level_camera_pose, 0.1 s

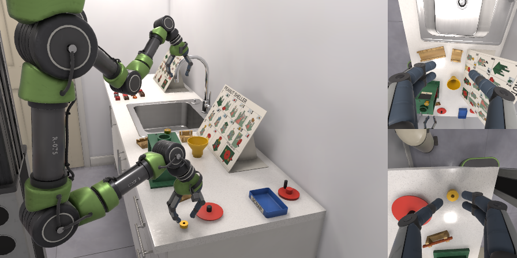R -9 660 846, -7 100 -2, -93 -7 -37, 35, tips 0 -26 146, 12 26 146, -12 26 147. L -62 377 1562, 0 100 0, 96 0 28, 62, tips 0 40 146, 12 -39 147, -12 -39 147. Base. Camera 709, 1 39 92, 100 -3 0
R498665461493600498407493463035t500500500i500500500m500500500 L485594640500600500596500528062t500500500i500500500m500500500 B500500500

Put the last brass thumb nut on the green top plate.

R498672462493600498407493463035t500501499i500501500
